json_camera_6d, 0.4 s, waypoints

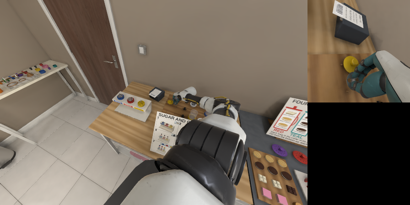R 204 -3 948, 0 68 73, -44 -65 61, 5, tips 16 37 124, 24 56 125, 6 57 125, -9 40 58, -21 40 53. Base. Head -49 47. Camera 757, 0 -68 -73
{"arm": {"position": [0.204, -0.003, 0.948], "rotation": [-0.896, 0.327, -0.299, -0.443, -0.654, 0.613], "gripper": 0.005, "thumb": [0.016, 0.037, 0.124], "index": [0.024, 0.056, 0.125], "middle": [0.006, 0.057, 0.125], "ring": [-0.009, 0.040, 0.058], "little": [-0.021, 0.040, 0.053]}, "base": [0.000, 0.000, 0.000], "head": [-0.854, 0.818]}

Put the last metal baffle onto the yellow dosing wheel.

{"arm": {"position": [0.155, -0.061, 0.926], "rotation": [-0.936, 0.258, -0.239, -0.352, -0.683, 0.640], "gripper": 0.000, "thumb": [0.015, 0.046, 0.121], "index": [0.023, 0.051, 0.124], "middle": [0.006, 0.051, 0.123], "ring": [-0.010, 0.041, 0.057], "little": [-0.021, 0.040, 0.052]}, "base": [0.000, 0.000, 0.000], "head": [-0.854, 0.817]}
